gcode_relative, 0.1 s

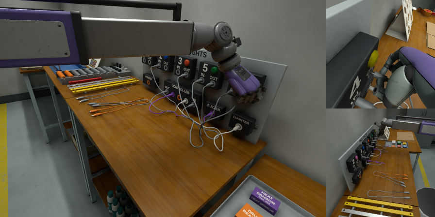R 811 -323 174, 43 12 -89, -1 -99 -14, 0, tips 18 38 104, 20 58 103, 7 32 69, -8 28 62, -17 31 55. Base. Camera 258 -513 390, 61 64 -46, 74 -67 6

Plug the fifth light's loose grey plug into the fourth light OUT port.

G91 G1 X2.2 Y0.3 Z0.7
M100 (thumb) -0.2 1.9 -3.0
M100 (index) 0.3 -1.9 -2.8
